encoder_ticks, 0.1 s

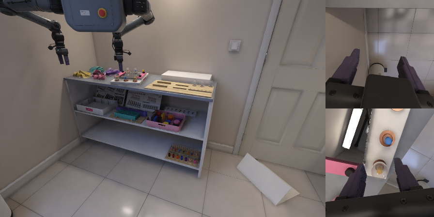R joints 85 10 -119 117 -65 -17 89, 286 -35 946, 0 0 -100, -96 -27 0, 55. L joints 84 89 -108 121 -69 -12 87, 301 450 992, 0 0 -100, -53 -85 0, 76. Torso joints 712. Base. Camera -1108 -375 1239, 90 -2 -44, -2 -100 1
3019,2160,697,3377,1307,1851,3061,55,3006,3064,819,3421,1262,1911,3037,76,712,0,0,2048

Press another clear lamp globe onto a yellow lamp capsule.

3029,2263,674,3435,1320,1827,3076,55,3006,3064,819,3421,1261,1911,3038,76,712,0,0,2048
